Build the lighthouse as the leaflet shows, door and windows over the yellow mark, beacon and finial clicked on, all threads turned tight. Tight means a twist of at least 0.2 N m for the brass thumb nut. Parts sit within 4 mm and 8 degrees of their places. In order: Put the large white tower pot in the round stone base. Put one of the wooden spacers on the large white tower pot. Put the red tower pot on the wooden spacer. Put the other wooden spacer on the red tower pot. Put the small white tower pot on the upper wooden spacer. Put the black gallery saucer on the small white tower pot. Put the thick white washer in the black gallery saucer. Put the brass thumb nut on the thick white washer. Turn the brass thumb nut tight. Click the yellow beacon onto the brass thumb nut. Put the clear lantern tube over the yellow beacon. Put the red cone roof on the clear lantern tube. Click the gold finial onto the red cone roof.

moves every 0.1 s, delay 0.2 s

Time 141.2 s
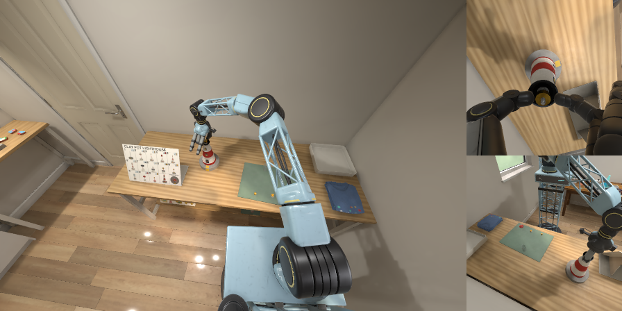C551 R446703449500600499465499406034t500470658i530624658m500528660r470624658e532594382

R500500500500458501500r500501499
R501500500500458501500r500504497
R501500500500459501500
R500500500500459500500r500501498
R500500500500458500500
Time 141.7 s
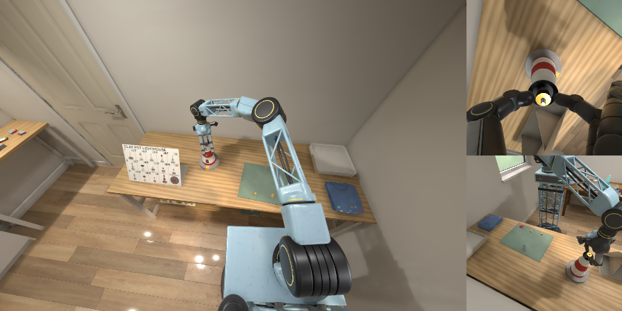C551 R446703449500600499542500409034t500470658i530623659m500528660r470624657e536598383

R500500500500458501500
R501500500501458501500r500501500
R500500500501458500500r500500501
R499499500500459500500r500500501
R499500500500459500500
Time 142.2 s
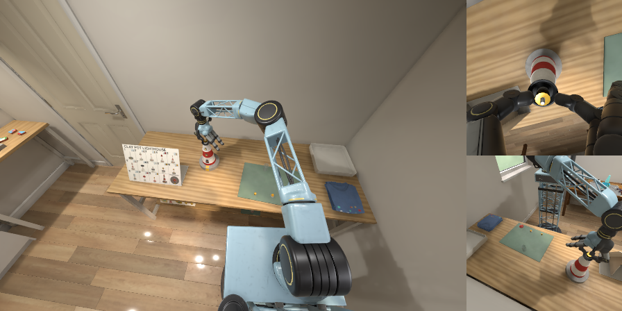C551 R446703449500600500595500468034t500470658i530623658m500528660r470626656e538603385

R500500500500458501500
R501500500500458501500r500501499
R501500500500459500500
R500500500500460500500
R500499500500460501500
